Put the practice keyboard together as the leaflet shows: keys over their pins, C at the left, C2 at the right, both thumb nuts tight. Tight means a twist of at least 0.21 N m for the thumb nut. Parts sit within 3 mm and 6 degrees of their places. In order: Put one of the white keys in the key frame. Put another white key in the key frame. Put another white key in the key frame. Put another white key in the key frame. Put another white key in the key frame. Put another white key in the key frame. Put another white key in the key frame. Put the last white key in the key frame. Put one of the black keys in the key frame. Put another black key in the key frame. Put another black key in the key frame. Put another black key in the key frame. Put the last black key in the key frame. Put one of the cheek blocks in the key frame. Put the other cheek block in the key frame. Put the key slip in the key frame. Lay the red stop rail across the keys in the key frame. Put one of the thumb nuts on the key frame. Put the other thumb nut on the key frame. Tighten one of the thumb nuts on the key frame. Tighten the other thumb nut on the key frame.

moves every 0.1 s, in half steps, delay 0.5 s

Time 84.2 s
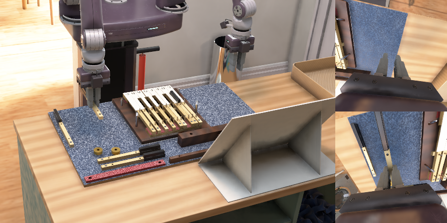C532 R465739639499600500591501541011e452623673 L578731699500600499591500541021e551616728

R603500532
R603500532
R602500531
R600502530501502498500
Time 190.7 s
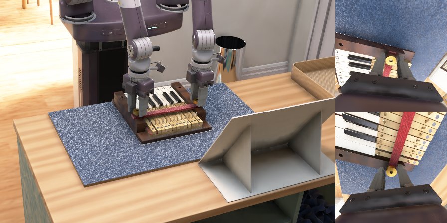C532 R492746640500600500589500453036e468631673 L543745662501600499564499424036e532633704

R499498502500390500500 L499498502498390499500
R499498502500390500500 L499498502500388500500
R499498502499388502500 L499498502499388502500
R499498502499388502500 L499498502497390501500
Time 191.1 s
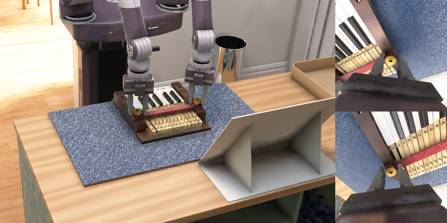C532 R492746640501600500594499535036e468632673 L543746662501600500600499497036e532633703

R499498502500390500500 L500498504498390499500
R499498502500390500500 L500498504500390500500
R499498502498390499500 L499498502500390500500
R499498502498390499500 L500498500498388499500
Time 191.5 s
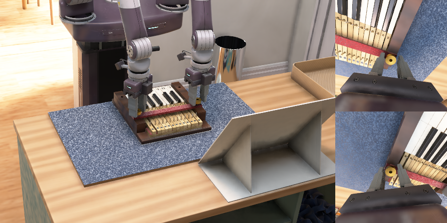C532 R492746640500600501537499593036e469632673 L543746662501600500569499573036e533633703

R499498502500390500500 L499498502498388499500
R499498502500388500500 L499498502498390499500
R499498502500388500500 L499498502498390499500
R499498502500402500500 L499498502499402502500
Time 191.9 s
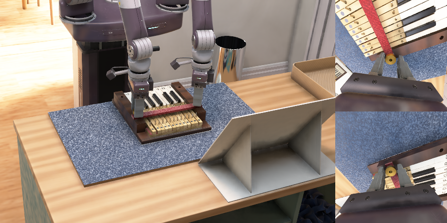C532 R491746640500600501455499589036e469632673 L543746662501600500492500600036e533633703

R499498502500424500500 L499498502499422502500
R499498502498452499500 L499498502500452500500
R499498502498480499500 L499498502500480500500
R499498502500496500500
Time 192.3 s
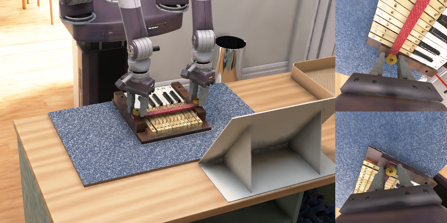C532 R491746640500600500404500526036e469632673 L543745662501600500421501561036e533633703

hold
R499498502500500500464 L499500502498502499464
hold
hold
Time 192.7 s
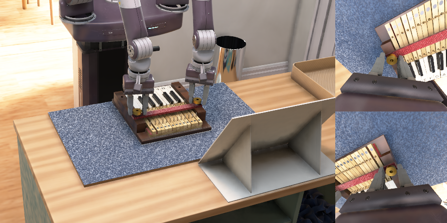C532 R491746640500600500403500478036e469632673 L543745662500600500401500516036e533633703

hold
hold
R501498503500516500500 L502498501501516498500
R501498503500542500500 L502498501501540498500
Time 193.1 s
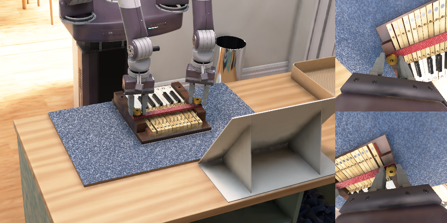C532 R491746640500600500403500477026e469632673 L543746662500600500401500515027e533633704

R501498503500570500500 L500498500500570500500
R499498502500594500500 L500498500500594500500
R499498502500606500500 L500498500500608500500
R499498502500610500500 L500498500500612500500
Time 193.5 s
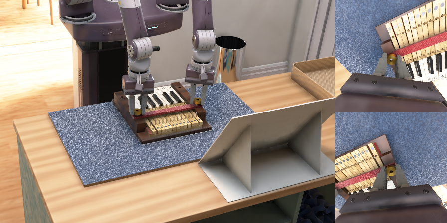C532 R491746640500600500401500486026e469632673 L543746662501600500403501524025e533633703

R499498502500612500500 L499498502500612500500
R498498503500612500500 L499498502500610500500
R498498503500610500500 L499498502503610499500
R498498504500610500500 L499498502503612499500
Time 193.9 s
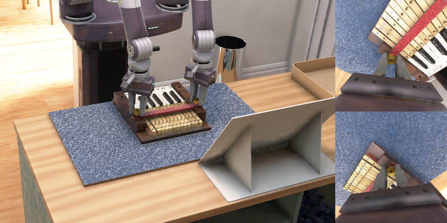C532 R492746640500600500411500545026e469632673 L543746662501600500434501575025e533633703

R498498504500612500500 L498498504501612498500
R498498504501612498500 L500498504501610498500
R498498504501610498500 L500498504503610499500
R500498504500610500500 L500498504503610499500
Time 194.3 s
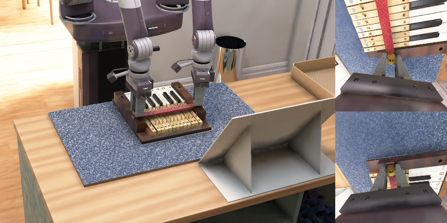C532 R492746640500600500474500597026e469632673 L543746662501600500512500599025e533633703

R500498504500612500500 L500498504503612499500
R500498504500612500500 L500498504501612498500
R500498504501610498500 L502498505501612498500
R501498503501610498500 L502498505501610498500
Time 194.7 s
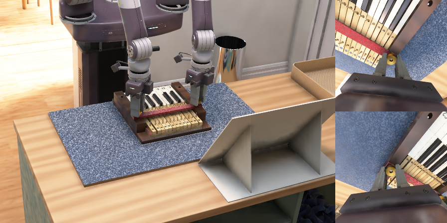C532 R492746640501600500555499584026e468632673 L543746662501600499582500557025e533633703

R501498503500612500500 L502498505501610498500
R501498503500612500500 L502498505501612498500
R500498504501610498500 L503498504501612498500
R500498504501610498500 L503498504501610498500
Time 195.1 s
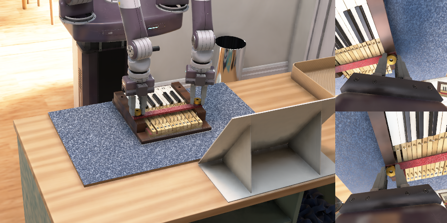C532 R491746640500600500599500515025e468632673 L543746662500600499597499477025e533633703

R500498504500612500500 L503498504501610498500
R500498504500612500500 L504498505499612497500
R500498504500610500500 L504498502499612497500
R500498504500610500500 L504498502501610498500
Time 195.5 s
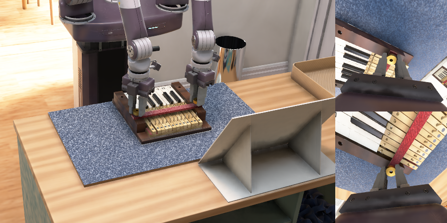C532 R491746640500600500577500437025e468632673 L542746662500600499548499412025e533633703

R500498504500598500500 L504498502501598498500
R500498504500578500511 L504498502499578497511
R500498504500550500500 L504498502499548497500
R500498504500520500500 L504498502501520498500
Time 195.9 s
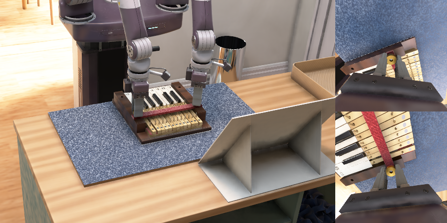C532 R492746640500600500505500400025e469632673 L542746662500600499467499406025e533633703

hold
hold
R497500501500484500500 L497498501498482499500
R499498502500458500500 L499498502498458499500
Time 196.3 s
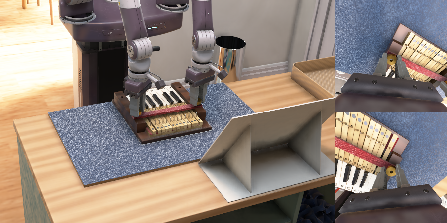C532 R491747640500600500448500414036e469632673 L543746662500600499420500440036e533633703

R499498502500430500500 L499498502500430500500
R499498502500406500500 L499498502500406500500
R499498502500394500500 L499498502498394499500
R499498502500390500500 L499498502498390499500
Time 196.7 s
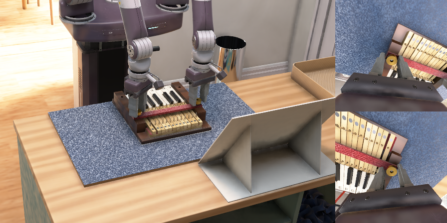C532 R491747640500600500455500411036e469632673 L543746662501600499425500434036e533633703

R499498502500388500500 L499498502499388502500
R499498502500388500500 L499498502499388502500
R499498502500390500500 L501498503500390500500
R499498502500390500500 L499498502500390500500
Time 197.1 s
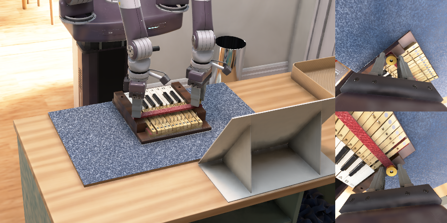C532 R491747640500600500514500401036e469632673 L543746662501600499476500403036e533633703

R499498502500388500500 L499498502498390499500
R499498502500388500500 L499498502498390499500
R499498502500390500500 L499498502500388500500
R499498502500390500500 L499498502500388500500
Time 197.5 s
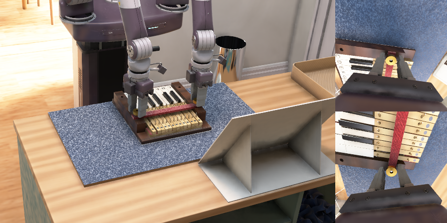C532 R491746640500600500583500444036e468632673 L543746662501600499556499417036e533633703

R499500502500390500500 L499498502499390502500
R499500502500390500500 L499498502497390501500
R499498502500388500500 L499498502498388499500
R499498502500388500500 L499500502500390500500
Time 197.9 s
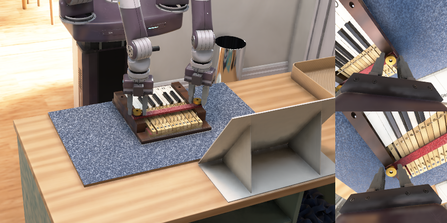C532 R491746640500600500597500525036e468632673 L543746662501600500599499487036e532633703

R499498502500390500500 L499498502499390502500
R499498502500390500500 L499498502498388499500
R499498502498390499500 L499498502498390499500
R499498502498388499500 L499498502499390502500
